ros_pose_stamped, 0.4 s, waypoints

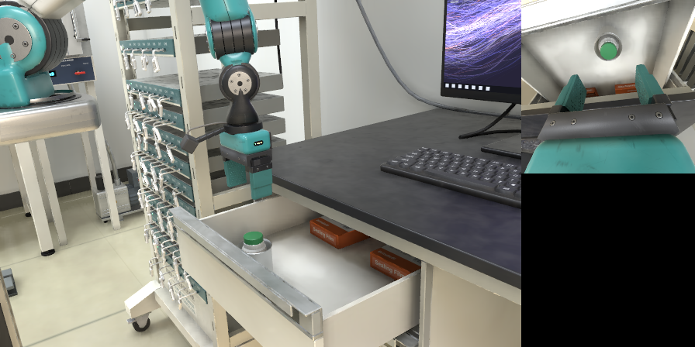R 529 -252 813, 0 0 -100, 0 100 0, 79. Camera 135 -956 1093, 49 82 -31, 84 -53 -8
pose: {position: {x: 0.5294, y: -0.2525, z: 0.8130}, orientation: {x: 0.001, y: 1.000, z: 0.000, w: 0.002}}
gripper: {position: 0.0794}

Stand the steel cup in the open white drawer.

pose: {position: {x: 0.5298, y: -0.2529, z: 0.8392}, orientation: {x: 0.001, y: 1.000, z: 0.000, w: 0.001}}
